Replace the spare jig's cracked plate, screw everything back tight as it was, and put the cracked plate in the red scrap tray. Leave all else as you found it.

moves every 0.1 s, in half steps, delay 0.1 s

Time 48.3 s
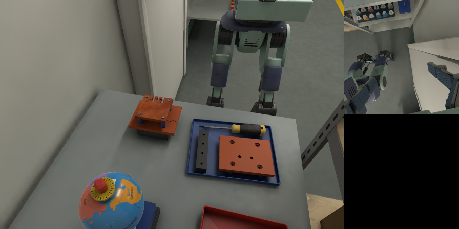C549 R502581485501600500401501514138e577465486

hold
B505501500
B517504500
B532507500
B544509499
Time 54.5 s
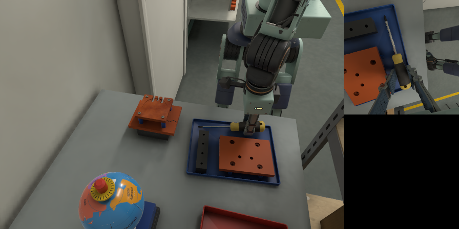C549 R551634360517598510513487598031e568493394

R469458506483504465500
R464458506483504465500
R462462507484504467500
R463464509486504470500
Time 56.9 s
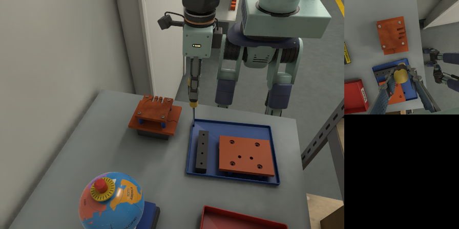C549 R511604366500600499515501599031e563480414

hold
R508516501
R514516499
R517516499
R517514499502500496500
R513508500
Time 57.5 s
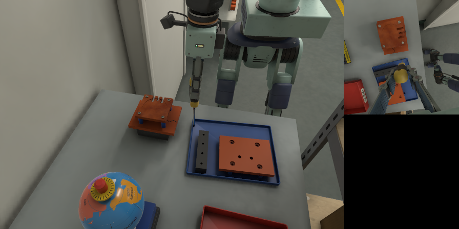C549 R513604366497600499515501599031e565479414

R510500500
R507486499
R500470500
R489454506500504500500
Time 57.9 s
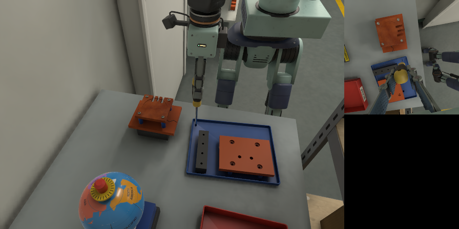C549 R514601366500600500515500599031e565478415

R476442511500508500500
R460434517500512500500
R446432522500512500500
R442436523500512500500
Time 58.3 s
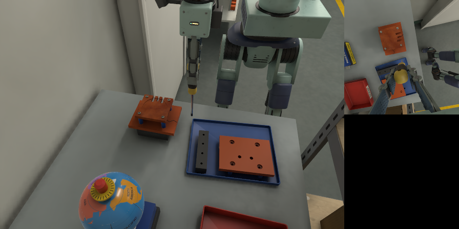C549 R507588368500600500522500598031e565476420

R442444523500514500500
R449462520501512502500
R461480515501510502500
R476498509
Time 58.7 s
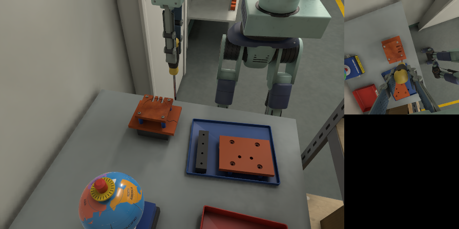C549 R495578373500600500530500595031e562476421

R488508504500504500500
R497508502
R500504500
hold
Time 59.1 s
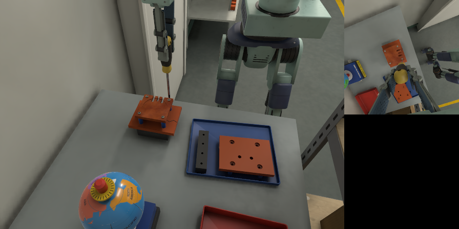C549 R493579374500600500533500594031e561477420

R502500499
hold
R498504501
R498508501
R498512501
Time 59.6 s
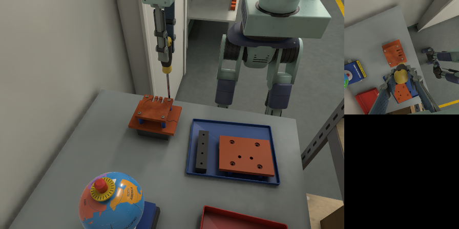C549 R493579374500600500533500594031e561477420

R500514500500492500500
R502508499500454500500
R503504498500414500500
R503504498500396500500
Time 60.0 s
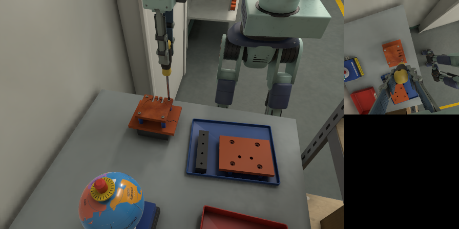C549 R493581374500600500510500600031e560477421

R504504499500390500500
R503504500500390500500
R503504500500388500500
R501504502502390499500
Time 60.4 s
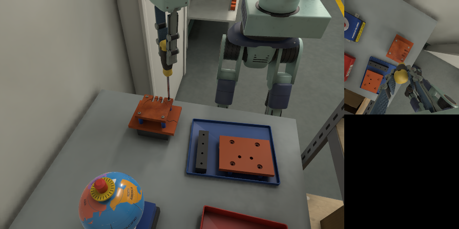C549 R494581374499600500434499575031e558477424

R501504502502390499500
R501504504500392500500
R501502504500392500500
R498502504500390500500
